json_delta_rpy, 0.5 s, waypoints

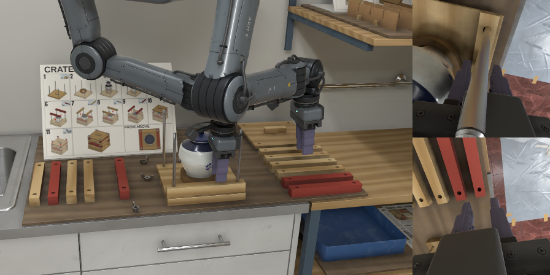R 289 -332 160, 7 -8 -99, -77 -64 0, 28. L 158 -144 87, 6 5 -100, -76 -64 -8, 31. Base. Camera -933 -631 680, 83 40 -38, 45 -89 4

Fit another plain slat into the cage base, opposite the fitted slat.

{"right": {"position": {"x": 0.0, "y": 0.2, "z": 0.0}}, "left": {"position": {"x": -52.3, "y": -18.7, "z": 59.5}, "rotation": {"roll": -3.3, "pitch": 2.8, "yaw": -0.1}}, "base": {"forward": 0.0, "left": -0.1, "turn_left": 0.0}}
